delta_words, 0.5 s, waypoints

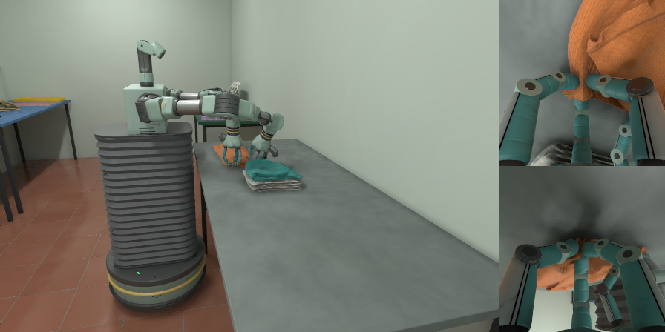R 26 448 1389, -37 89 28, -90 -26 -34, 4, tips 0 -12 144, 7 4 143, -9 4 143. L -69 458 1365, 0 100 0, 27 -1 96, 9, tips 0 15 143, 11 -6 142, -10 -6 142. Base. Camera 473, 1 32 95, 100 -2 0

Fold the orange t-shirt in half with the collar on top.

R left 1 up 2 away 1 open 8t500519488i477487483m523487482 L left 1 up 4 away 1 tipaway 0 close 1t500480490i476513484m523513485 B500500500
